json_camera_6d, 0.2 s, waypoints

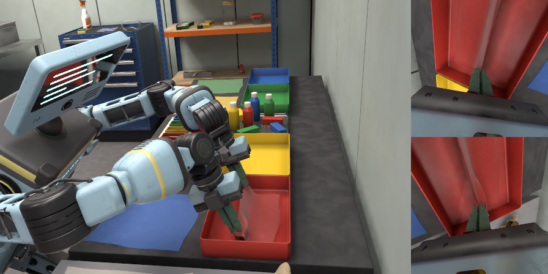R 66 203 938, 44 85 29, 88 -34 -33, 3. L 101 124 1123, 43 85 30, -88 33 34, 3. Base. Camera 618, -8 -92 -39
{"right": {"position": [0.066, 0.203, 0.938], "rotation": [0.183, -0.404, 0.896, 0.877, -0.344, -0.334], "gripper": 0.003}, "left": {"position": [0.101, 0.124, 1.123], "rotation": [-0.186, 0.411, -0.892, -0.883, 0.329, 0.335], "gripper": 0.003}, "base": [0.000, 0.000, 0.000]}

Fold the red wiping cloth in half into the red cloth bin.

{"right": {"position": [0.057, 0.213, 0.944], "rotation": [0.184, -0.399, 0.898, 0.896, -0.307, -0.320], "gripper": 0.005}, "left": {"position": [0.092, 0.134, 1.129], "rotation": [-0.186, 0.414, -0.891, -0.897, 0.298, 0.326], "gripper": 0.006}, "base": [0.000, 0.000, 0.000]}
